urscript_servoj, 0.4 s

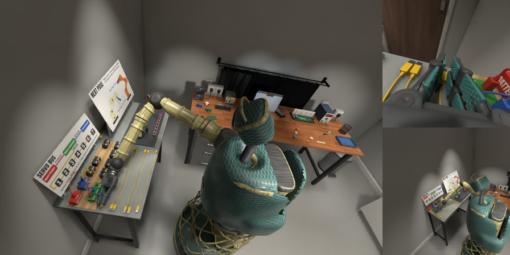R joints 98 33 50 99 46 -28 37, 758 64 26, 12 96 -26, 99 -12 0, 13. Torso joints 662. Base. Camera 402 508 1140, -10 -71 -70, -99 0 15
servoj([1.7099, 0.5790, 0.8680, 1.7231, 0.7977, -0.4878, 0.6491])
rq_move(226)
set_torso([0.662])
set_base([0.000, 0.000, 0.0000])

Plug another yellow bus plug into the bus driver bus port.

servoj([1.9212, 0.5275, 0.7419, 1.7505, 0.7097, -0.5527, 0.8395])
rq_move(255)
set_base([0.000, 0.000, 0.0001])
